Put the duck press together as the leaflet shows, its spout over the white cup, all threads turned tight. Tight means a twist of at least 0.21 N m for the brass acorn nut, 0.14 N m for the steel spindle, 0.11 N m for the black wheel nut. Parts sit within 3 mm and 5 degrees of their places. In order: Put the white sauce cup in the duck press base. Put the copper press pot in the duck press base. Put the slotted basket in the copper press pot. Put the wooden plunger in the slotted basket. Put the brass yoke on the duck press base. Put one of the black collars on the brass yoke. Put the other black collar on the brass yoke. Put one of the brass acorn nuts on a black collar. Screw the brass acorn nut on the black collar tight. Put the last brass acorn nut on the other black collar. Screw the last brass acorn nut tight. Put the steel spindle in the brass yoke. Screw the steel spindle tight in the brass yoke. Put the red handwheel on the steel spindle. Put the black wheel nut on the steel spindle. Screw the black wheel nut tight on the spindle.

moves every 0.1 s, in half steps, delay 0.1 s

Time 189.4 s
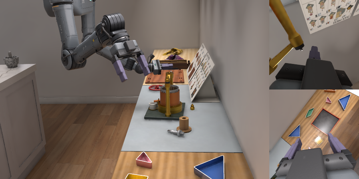C518 R500576510534584458423500437094e428573592 L556625744599502515490433574000e426575723

L500500500603502515500
L499500502603502518500
L500500500603502518500
L500500500603504515500
L500500500605504516500
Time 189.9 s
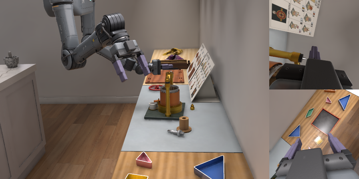C518 R500576510534584458423500437094e428573592 L556624744599502514504401483000e426575735

L500500500605502516500
L501500498602502516500
L503500500602502516500
L502500501603502515500e519496540
L500500500603502515500
